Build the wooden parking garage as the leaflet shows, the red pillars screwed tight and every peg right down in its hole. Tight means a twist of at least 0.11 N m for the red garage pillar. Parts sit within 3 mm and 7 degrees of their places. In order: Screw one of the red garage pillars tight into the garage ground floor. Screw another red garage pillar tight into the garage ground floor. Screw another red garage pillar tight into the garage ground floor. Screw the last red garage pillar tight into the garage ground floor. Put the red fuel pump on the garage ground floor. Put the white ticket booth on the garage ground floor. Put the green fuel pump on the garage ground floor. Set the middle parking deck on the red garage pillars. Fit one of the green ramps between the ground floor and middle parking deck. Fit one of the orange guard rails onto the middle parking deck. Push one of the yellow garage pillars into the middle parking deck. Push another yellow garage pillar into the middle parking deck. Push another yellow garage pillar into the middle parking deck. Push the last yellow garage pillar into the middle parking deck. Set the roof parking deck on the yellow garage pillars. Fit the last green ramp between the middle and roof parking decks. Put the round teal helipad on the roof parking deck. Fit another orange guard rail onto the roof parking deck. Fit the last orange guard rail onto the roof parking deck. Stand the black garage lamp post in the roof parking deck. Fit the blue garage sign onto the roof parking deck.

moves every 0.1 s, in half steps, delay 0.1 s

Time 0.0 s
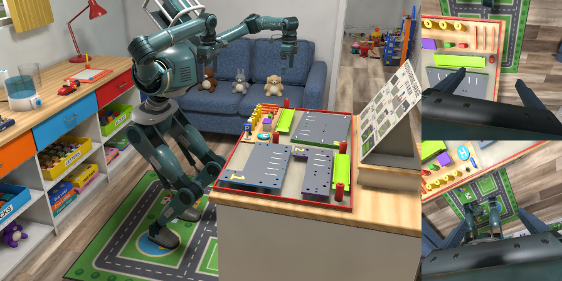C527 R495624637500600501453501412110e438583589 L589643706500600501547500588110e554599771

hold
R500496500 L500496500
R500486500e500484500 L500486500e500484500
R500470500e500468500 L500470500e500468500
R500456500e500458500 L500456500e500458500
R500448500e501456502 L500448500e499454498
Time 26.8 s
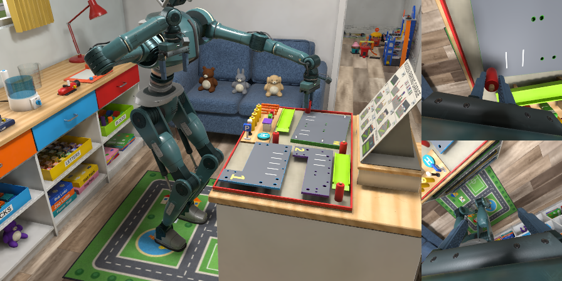C527 R463614613500600500437500422110e401589582 L613684689500600500425500434026e557615738

L500498503500610500500
L500498503502610499500
L501498504502610499500
L501498504502610499500
L501498504502610499500
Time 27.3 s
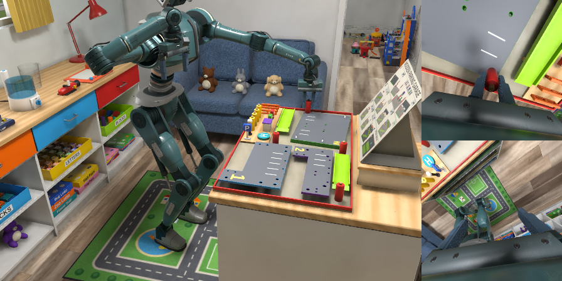C527 R463614613500600500437500422110e401589582 L613684689499600499404499528026e557614738

L503498503502610499500
L503498503500610497500
L503498503500610497500
L503498503500610497500
L504498502500610497500
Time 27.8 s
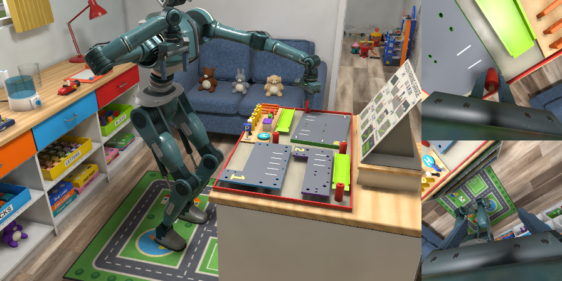C527 R463614613500600500437500422110e401589582 L612684689499600500482500598026e557614738

L504498502502608499500
L504498502502574499500
L503498500499532498500
hold
hold
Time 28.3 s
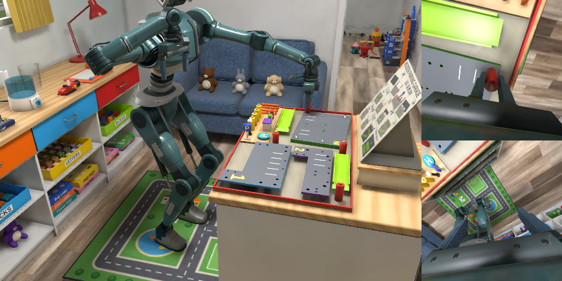C527 R463614613500600500437500422110e401589582 L613684690500600500536500593026e557613738

L503498500500498500510
hold
hold
hold
L500500500500496500500
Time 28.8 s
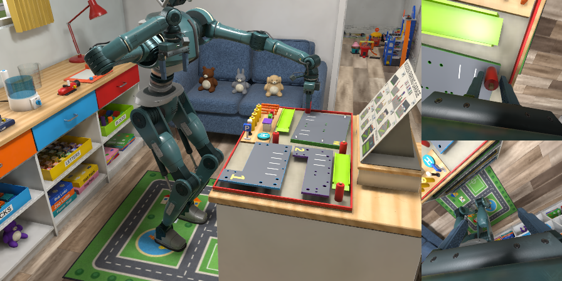C527 R463614613500600500437500422110e401589582 L613684690500600500535500594036e557613737

L500500500500464500500
L500500500500422500500
L497500500500396500500
L498500501498390501500
L500500500498390501500
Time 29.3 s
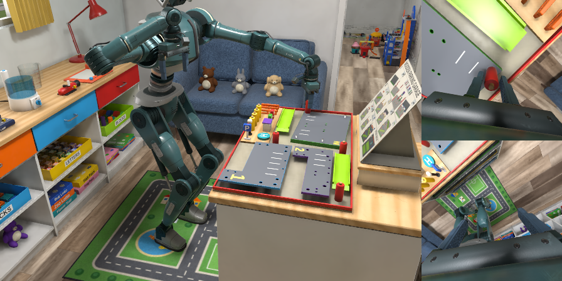C527 R463614613500600500437500422110e401589582 L613684690500600500469500595036e558613738

L500500500500390500500
L499502498500390500500
L500500500498390501500
L501500502498390501500
L501500502500390500500
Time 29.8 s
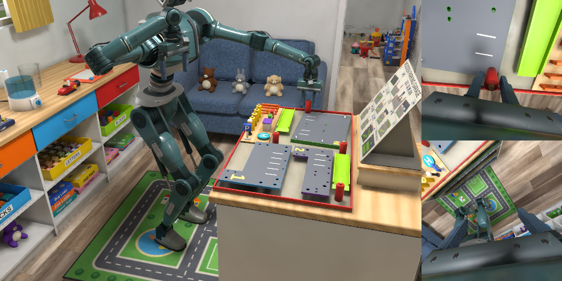C527 R463614613500600500437500422110e401589582 L613684689500600499406500534036e557614738

L500502500500390500500
L500500500498390501500
L500500500498390501500
L500500500500388500500
L500500500500388500500
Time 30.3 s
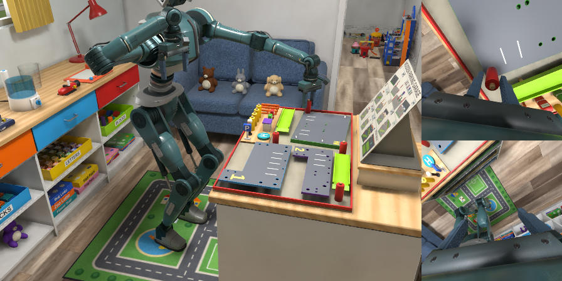C527 R463614613500600500437500422110e401589582 L613684690500600499421500439036e557614739

L500500500498390501500
L500500500498390501500
L500500500500390500500
L500498500500390500500
L500500500498390501500
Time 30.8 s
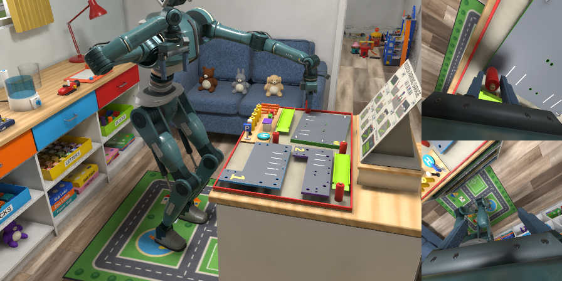C527 R463614613500600500437500422110e401589582 L613684690501600500509500400036e557615739

L500500500498390501500
L500500500498390501500
L500500500498390501500e499508493
L501500502501390502500
L500500500501390502500
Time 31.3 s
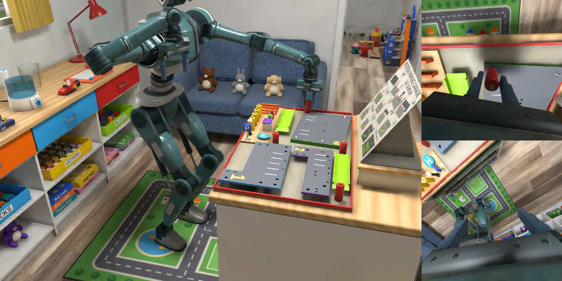C527 R463614613500600500437500422110e401589582 L613684690501600500589499455036e557615739

L499500498500394500492
L499500498498426501500
L500500500498468501492
L500500500500494500492
hold
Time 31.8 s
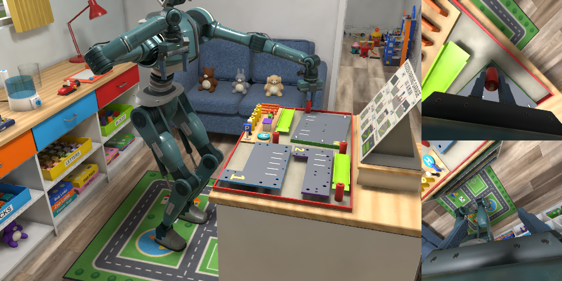C527 R463614613500600500437500422110e401588582 L613684690500600500599500516026e557616738

hold
L500500500500502500492
L500500500500536500500
L500500500502578499500
L500500500502604499500
L500500500500610497500
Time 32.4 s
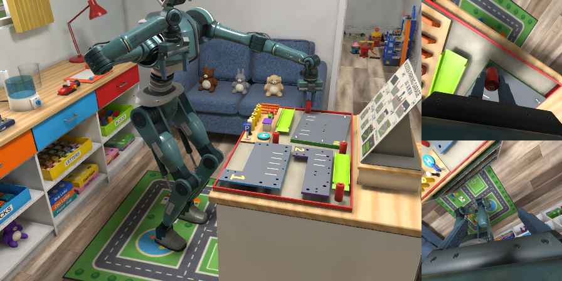C527 R463614613500600500437500422110e401588582 L613684690500600500599500489026e557616738

L500500500500610497500
L500500500500610497500
L500500500502610499500
L500500500502610499500
L500500500499610498500
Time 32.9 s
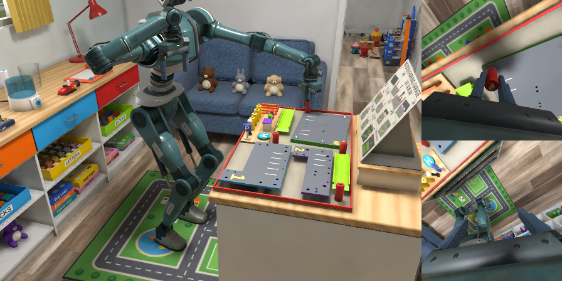C527 R463614613500600500437500422110e401588582 L613684690500600500535500406026e557615737

L498498501499610498500
L498498501499610498500
L498498501500610500500
L500498500500610500500
L498498501500610500500
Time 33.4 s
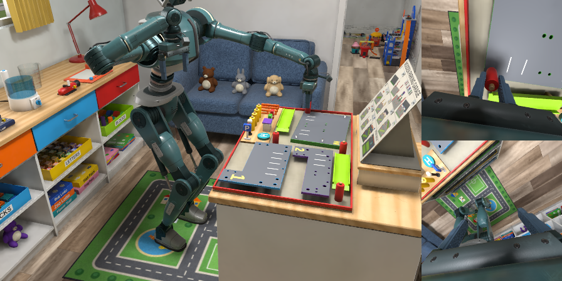C527 R463614613500600500437500422110e401588582 L613684689500600500448500415026e557614738

L500498503500610497500
L500498503502610499500
L500498503502610499500
L500498503502608499500
L501498502502610499500
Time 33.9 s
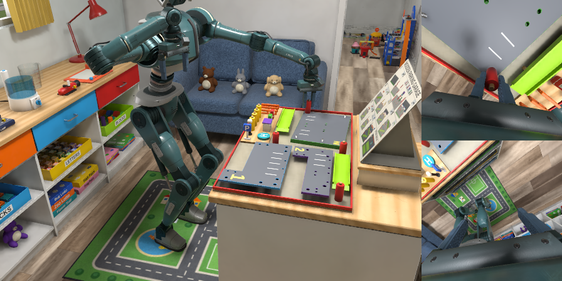C527 R463614613500600500437500422110e401588582 L613684689500600500400500498026e557614738

L501498502502610499500
L501498502502610499500
L501498502502610499500
L501498502500610497500
L500498500499608498500
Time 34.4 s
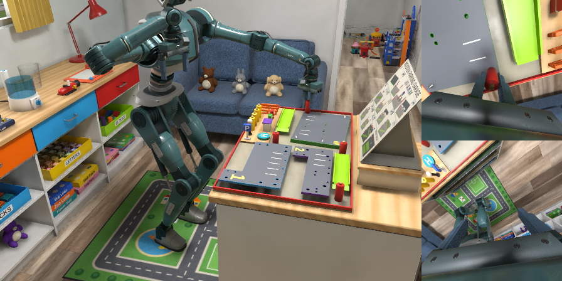C527 R463614613500600500437500422110e401588582 L613684690499600500444499583026e557613737

L500498500500576500500
L500498500500532500500
hold
hold
hold
